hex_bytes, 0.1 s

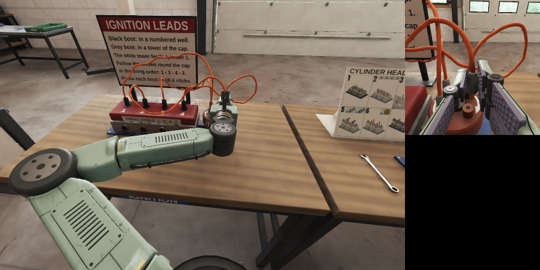R 84 309 560, 14 10 99, 99 -1 -14, 14. Base. Camera 498, 0 65 76, 100 0 0

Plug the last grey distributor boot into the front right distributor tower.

7A97F28278128597F9FF8800800800
